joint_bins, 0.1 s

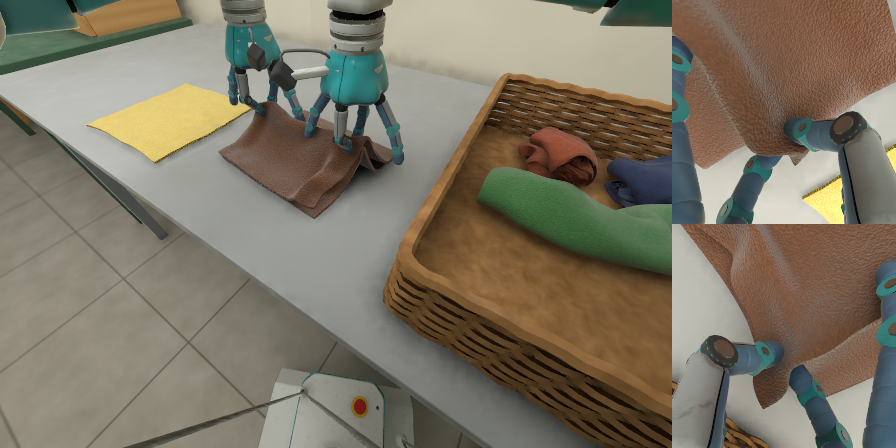R joints 67 1 -58 56 56 -91 80, 479 37 65, 1 -1 -100, 95 -33 1, 5, tips 0 -10 120, 76 0 122, 0 9 119, -75 0 122. L joints 56 21 -35 58 46 -97 12, 568 207 64, -1 1 -100, -95 32 1, 4, tips 0 9 120, 76 0 122, 0 -8 119, -76 0 122. Torso joints 473. Base. Head 9 52. Camera 151 11 280, 61 9 -78, 15 -99 0

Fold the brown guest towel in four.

125 126 132 126 122 127 126 0 128 128 128 128 128 128 128 128 128 128 128 128 127 127 129 127 126 129 127 0 128 128 128 128 128 128 128 128 128 128 128 128 135 128 128 128 128 128
